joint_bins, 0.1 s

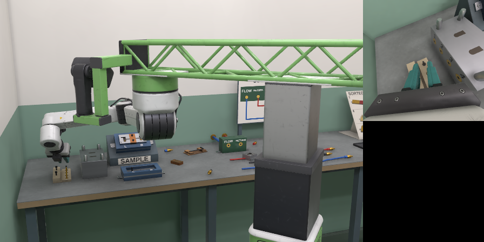R joints 46 84 -96 76 -142 85 96, 968 -215 896, 38 -64 -67, -86 -51 0, 22. Torso joints 379. Base. Camera -327 1020 1455, 47 -85 -22, -88 -48 -1

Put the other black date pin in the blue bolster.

128 127 128 123 127 124 125 59 128 128 128 128
